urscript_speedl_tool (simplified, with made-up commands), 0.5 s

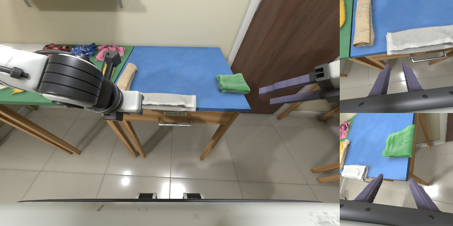R 362 293 310, -50 75 44, 82 57 -3, 76. L -131 328 267, 2 87 50, 100 0 -5, 36. Base. Head 0 52. Camera 1180, 0 78 62, 100 0 0

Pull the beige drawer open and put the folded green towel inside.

right: speedl(in_tool([0.134, 0.086, 0.002, 0.38, -0.10, 0.19]), a=5)
right: rq_move(93)
left: speedl(in_tool([0.000, 0.000, 0.000, 0.00, 0.00, 0.00]), a=5)
left: rq_move(184)
set_base([0.000, 0.000, 0.000])
set_head([0.00, 0.00])
